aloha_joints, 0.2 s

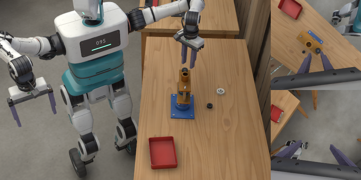R joints -31 138 40 66 127 -104 10, 472 -407 1193, 0 0 -100, 0 -100 0, 128. L joints 132 72 -107 112 -70 106 -31, 369 356 1074, 1 0 -100, -95 -30 -1, 40. Torso joints 346. Camera 1532 -491 2301, -64 31 -70, 45 89 -2
[2.302, 1.254, -1.873, 1.958, -1.219, 1.847, -0.546, 0.31, -0.540, 2.404, 0.706, 1.149, 2.220, -1.818, 0.170, 1.00, 0.346]

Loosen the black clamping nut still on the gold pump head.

[2.283, 1.272, -1.875, 2.017, -1.222, 1.825, -0.595, 0.31, -0.541, 2.405, 0.706, 1.150, 2.220, -1.817, 0.170, 1.00, 0.346]
